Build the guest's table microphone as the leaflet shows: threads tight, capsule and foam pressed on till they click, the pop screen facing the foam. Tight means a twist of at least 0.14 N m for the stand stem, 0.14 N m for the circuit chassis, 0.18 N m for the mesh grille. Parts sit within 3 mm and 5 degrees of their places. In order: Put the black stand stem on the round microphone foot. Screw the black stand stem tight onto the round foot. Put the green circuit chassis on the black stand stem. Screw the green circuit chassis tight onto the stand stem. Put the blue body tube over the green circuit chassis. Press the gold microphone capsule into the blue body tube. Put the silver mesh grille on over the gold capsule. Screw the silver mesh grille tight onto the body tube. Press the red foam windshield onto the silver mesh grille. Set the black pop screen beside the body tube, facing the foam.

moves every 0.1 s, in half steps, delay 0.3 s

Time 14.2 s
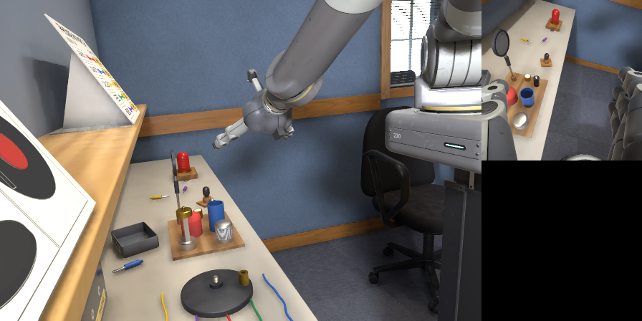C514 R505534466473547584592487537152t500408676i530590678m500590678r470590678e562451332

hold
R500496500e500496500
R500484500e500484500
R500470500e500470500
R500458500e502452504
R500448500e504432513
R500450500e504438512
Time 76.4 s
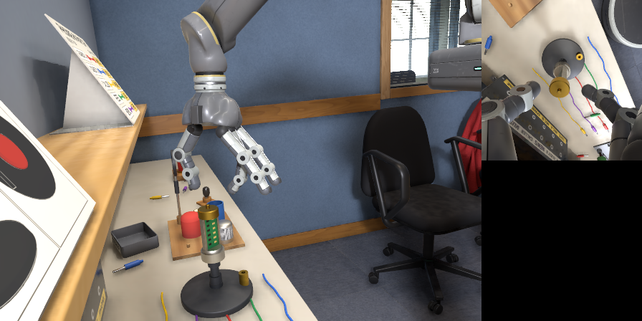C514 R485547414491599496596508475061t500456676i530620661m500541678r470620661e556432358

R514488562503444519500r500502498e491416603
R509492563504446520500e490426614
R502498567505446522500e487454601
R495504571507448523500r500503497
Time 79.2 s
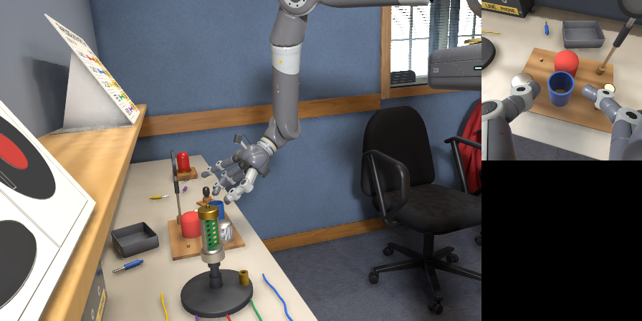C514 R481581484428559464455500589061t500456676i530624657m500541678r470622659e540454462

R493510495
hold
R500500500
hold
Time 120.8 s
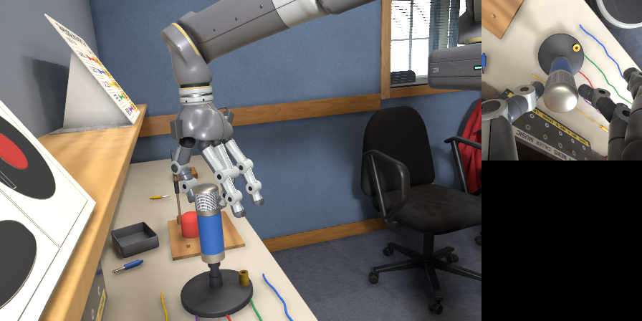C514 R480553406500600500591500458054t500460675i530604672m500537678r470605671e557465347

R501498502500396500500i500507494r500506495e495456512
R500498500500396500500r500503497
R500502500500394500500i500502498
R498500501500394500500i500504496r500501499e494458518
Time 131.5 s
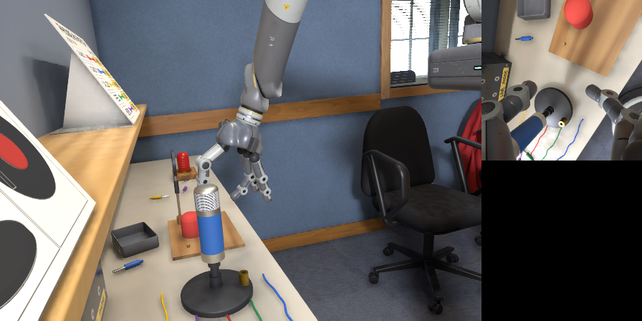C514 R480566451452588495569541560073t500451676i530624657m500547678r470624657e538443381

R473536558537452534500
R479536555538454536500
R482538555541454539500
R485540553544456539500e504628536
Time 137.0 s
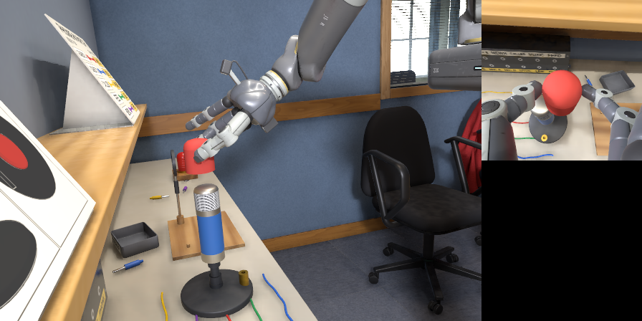C514 R480532411420556481477500597056t500459676i530625657m500538678r470625657e565444344

hold
R500500500
Rt500501499
hold
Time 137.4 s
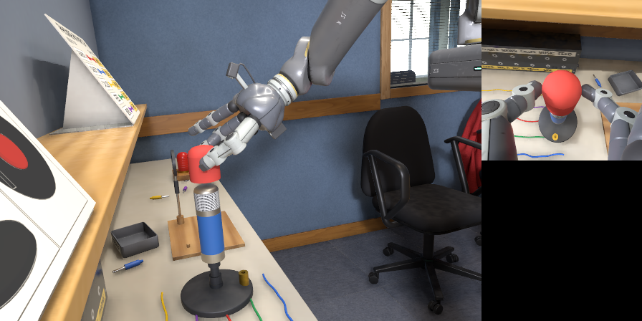C514 R481534407420556480476500597055t500459676i530625657m500538678r470625657e568444341

hold
hold
R500508500
R499518498
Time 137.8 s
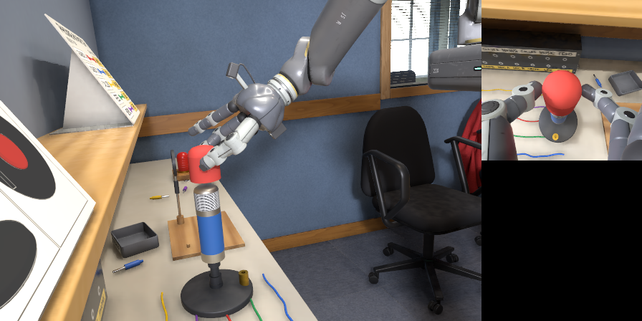C514 R482534406420556480476500597055t500460675i530625657m500538678r470625657e568444341

R499526498
R500528500t500500501
R500528500
R500528500
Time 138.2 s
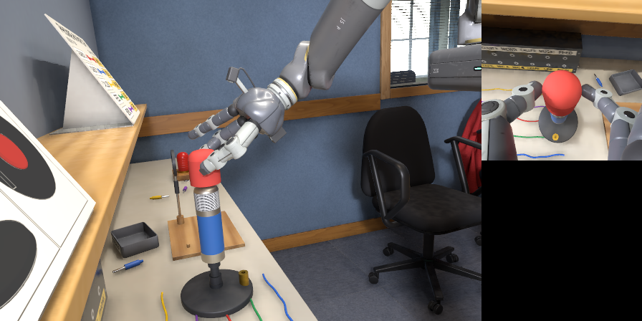C514 R481537406420556480476500597055t500460675i530625657m500538678r470625657e567447341

R500528500t500501500
R501528502
R501528502
R500526500
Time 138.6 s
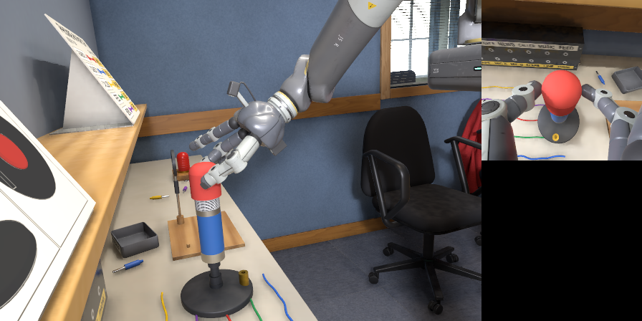C514 R481544406420556480476500597056t500459676i530625657m500538678r470625657e566452342

R500516500t500502500
R502506499
hold
Rm500499500
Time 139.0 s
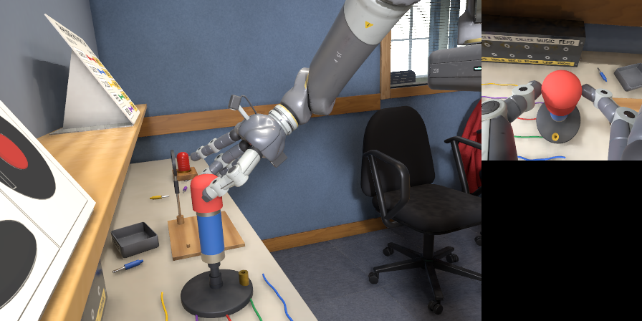C514 R481549406420556480476500597056t500459676i530625657m500538678r470625657e564456342

Rt500507499m500491499
Rt500521494i500497503m500470491r500496503
Rt500533489i500493506m500452480r500493506
Rt500535487i500492507m500449476r500493506
Rt500534488i500492506m500451478r500492506
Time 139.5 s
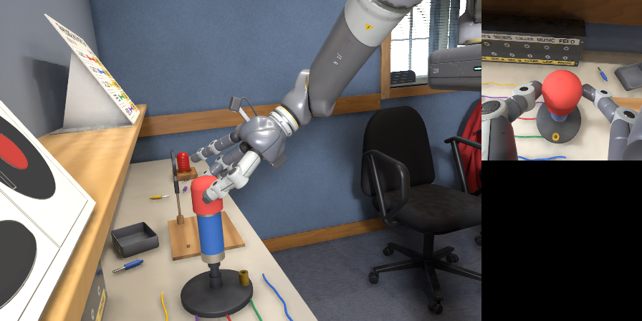C514 R481549406420556480476500597053t500461676i530624658m500537678r470624658e564456342

R501504502t500532490i500492506m500454481r500492506
R501508502t500530490i500492506m500455482r500492506
R501512502t500529491i500492505m500456483r500492505
R501514502500498500500i500494504m500457484r500492505
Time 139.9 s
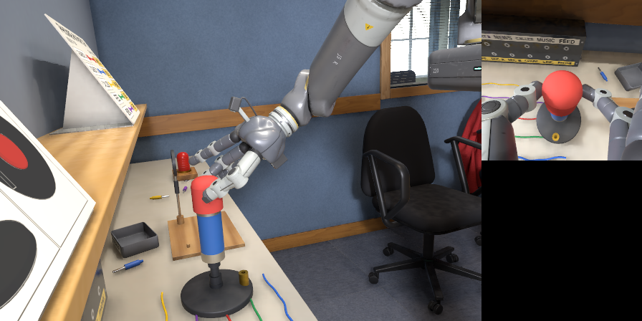C514 R481549406420556480476500597051t500462675i530614666m500536677r470614666e564456342

Rt500528491m500458484
Ri500496502r500494503
R503512500
Ri500497502m500459485r500495502
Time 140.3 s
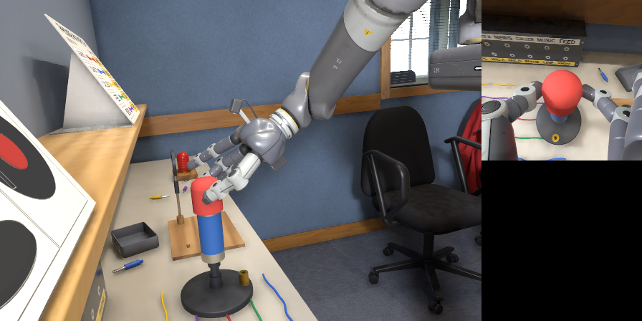C514 R481550406419555479475500597051t500462675i530607671m500536677r470605672e564458342

Rt500527492i500496502r500495502
R501508502
R501502502i500498501r500496502
R503498500i500498501
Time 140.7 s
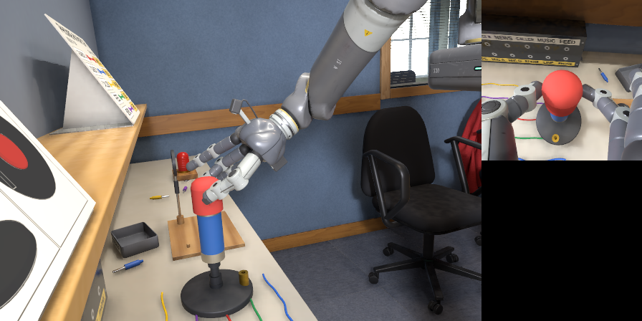C514 R481550406419555479475500597051t500462675i530602673m500537677r470598675e564458342

R503496500
R501494502
hold
hold
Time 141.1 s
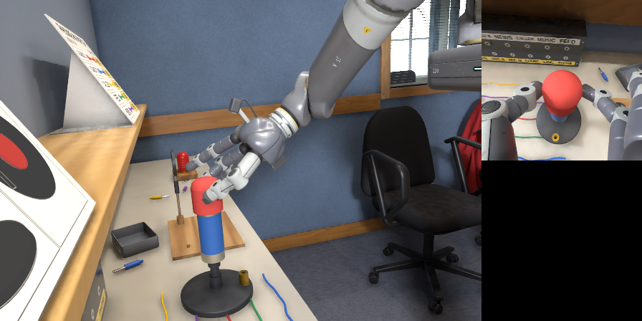C514 R481549406420556479475500597051t500462675i530599675m500537678r470595676e564457342

Rt500514497m500478495
Rt500501500m500499500
Rt500499500m500501500
Rt500498500m500502500
R506492500t500497500m500503500
R510486502t500493500i500508496m500507500r500509496
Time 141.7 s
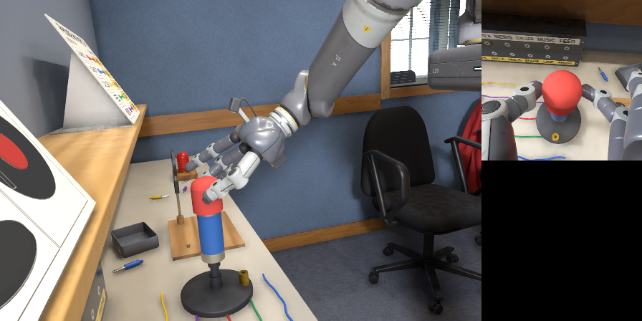C514 R481549406420556479475500597055t500460676i530598675m500538678r470594677e564456342

R520470504t500493500i500515491r500517491
R526456512i500515491m500504500r500522486e512476495
R524466540i500512492r500519487
R517488572500502500500t500499500i500510492r500513490
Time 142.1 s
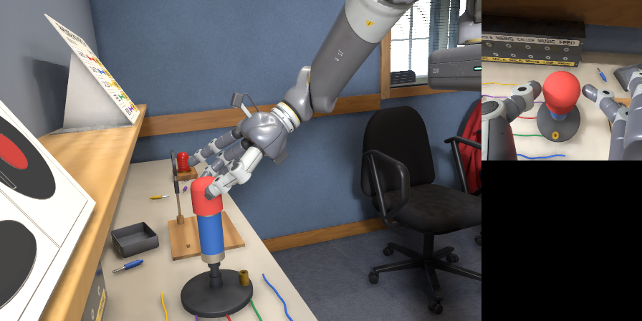C514 R484545407420556479475500597066t500455676i530606672m500544678r470603673e565453342

R504506602498502501500i500507494r500507494
R495518617i500508493r500503497e410562583
R486528622498502501500i500509492r500505496e413570596
R477536620i500505496r500503497e422564599
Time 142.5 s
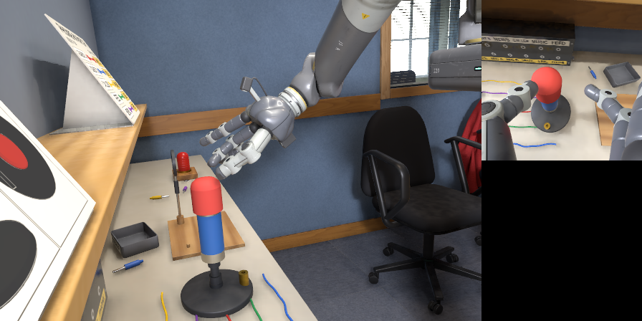C514 R487541421419556481476499597069t500452676i530617664m500545678r470621661e557456348

R467540615500502503500i500504496r500504496e434558604
R460542613i500502498r500502498e445552602
R458544610501504502500e458552599
R453544608e467546600
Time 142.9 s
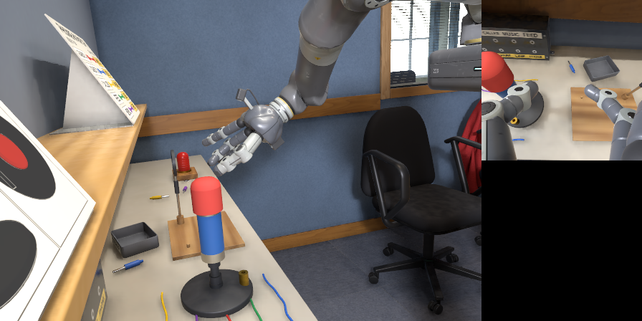C514 R482548447419555481477500597069t500452676i530623658m500545678r470623658e540470370

R452542607500504503500e474542602
R451538608e479532605
R452534610501506502500e486526604
R452528607e494524600
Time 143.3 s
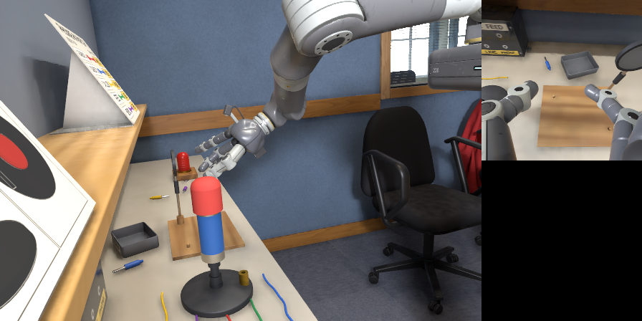C514 R472558471418554481478500598069t500452676i530625657m500545678r470625657e531481394

R458520589e499518585
R468514567e502514564
R483506536501504502500
R495500510
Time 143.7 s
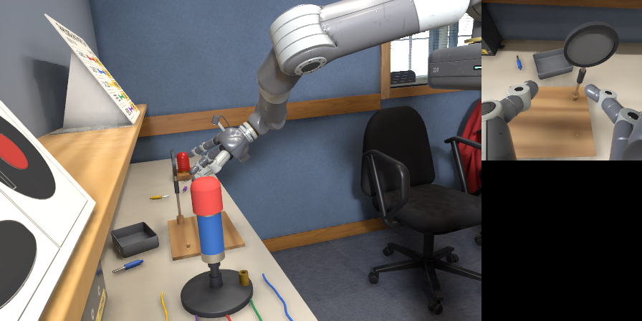C514 R462565494417553482479501598069t500452676i530625657m500545678r470625657e530487417

hold
R497498497
hold
hold
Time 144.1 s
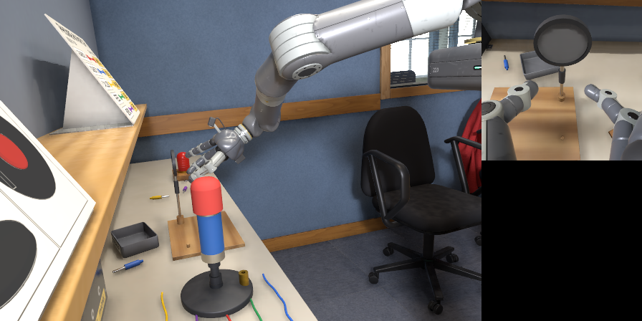C514 R460566499417553483481500598069t500452676i530625657m500545678r470625657e530488422

R493502498t500508500m500492500
R487506498t500512500m500488500
R487510498t500512500m500488500
R487510498t500503499m500495499r500499501
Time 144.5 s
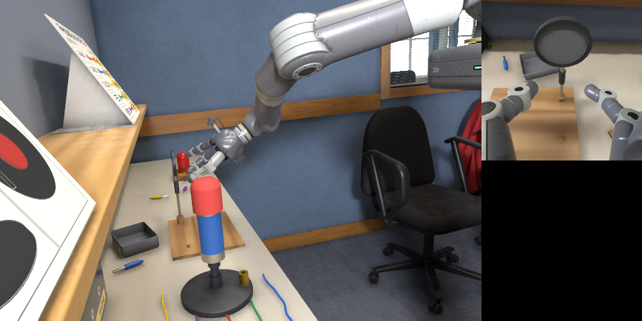C514 R459566499417553484481500598067t500454676i530625657m500544678r470625657e530488421

R486508496t500515497i500495504m500478494r500495504
R486506499t500502500i500500499m500498500r500500501
R486506499t500514497i500497503m500481495r500497503
R487508498t500499501i500503498m500507503r500503498
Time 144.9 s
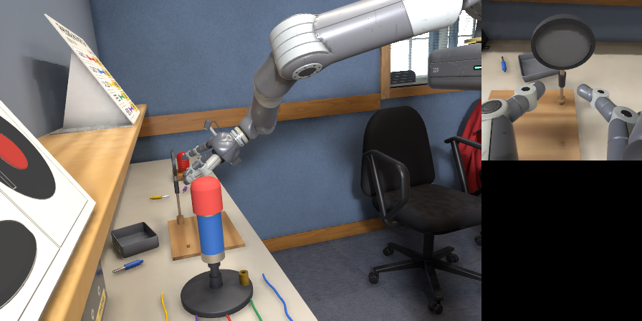C514 R456568498417553484481500598041t500465675i530624658m500529677r470624658e530488422

R485510495
R482512494
R478516495
R475516495
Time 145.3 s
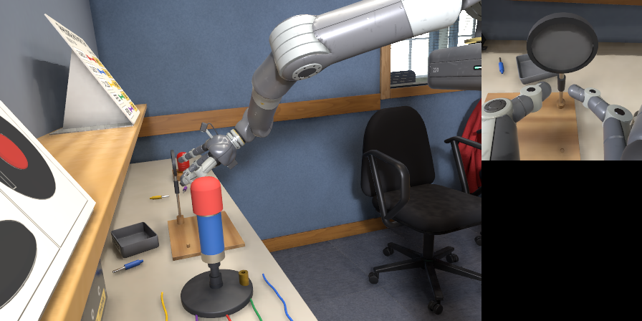C514 R453570497417553484481500598032t500470675i530624657m500526677r470624658e530488423

R483510499
R494502500
hold
hold
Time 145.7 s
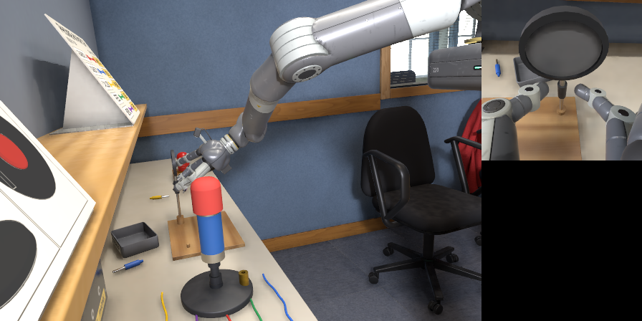C514 R448573497417553483481500598038t500468676i530625657m500530678r470624658e530489425

Rt500503501m500495500
Rt500504501
Rt500505500m500494500
Rt500506500m500494500
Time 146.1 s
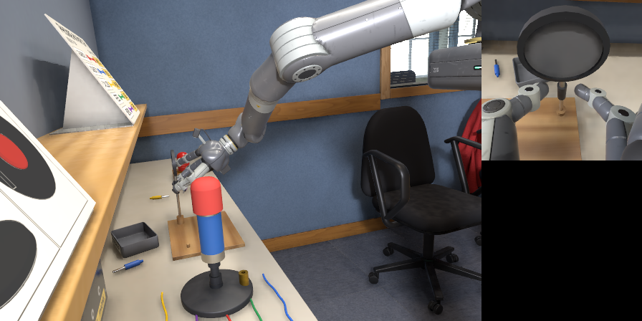C514 R448573497417553484481500598037t500469676i530625657m500529678r470624658e530489425

Rt500506500m500494500
Rt500506500m500494500
Rt500506500m500494500
Rt500506500m500494500
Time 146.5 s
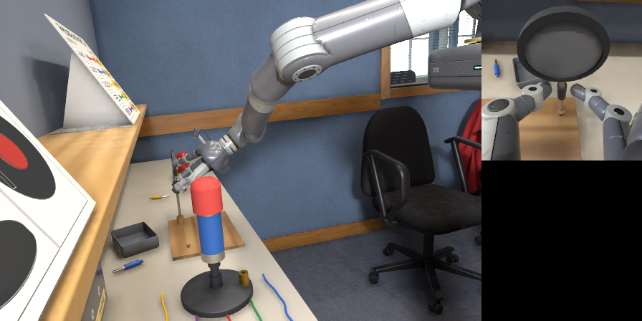C514 R448573497417553484481500598023t500475676i530625657m500521678r470624658e530489425

Rt500506500m500494500
Rt500506500m500494500
Rt500507497m500489495
Rt500519491i500496503m500470484r500497502
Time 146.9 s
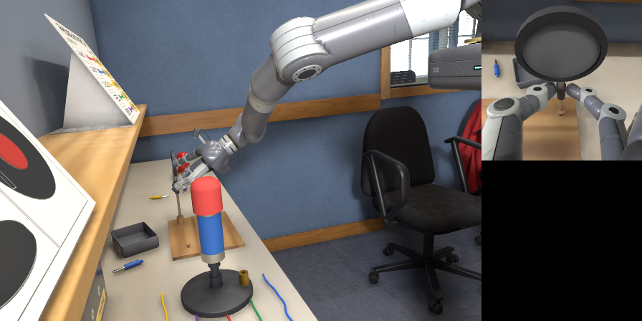C514 R448573497417553484481500598011t500481676i530625657m500516679r470624658e530489425

Rt500530483i500493506m500454469r500493506
Rt500533481i500492506m500451466r500491507
R500496500t500533481i500492506m500451465r500493505e500504494
R502478499t500532482i500492506r500495504e498494489
